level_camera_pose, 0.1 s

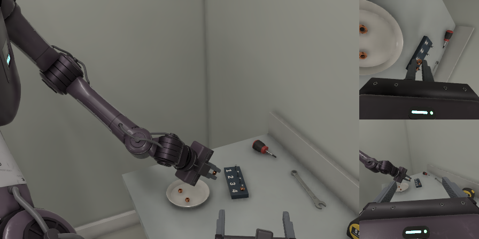R 106 588 588, 11 7 99, 99 0 -11, 110. L 52 769 958, 58 71 41, 54 -71 46, 13. Camera 842, -3 52 85, 100 6 0
R527647397511507599599500489110 L513692490558571541554429546013

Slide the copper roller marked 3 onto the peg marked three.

L516692490560570537571431515000
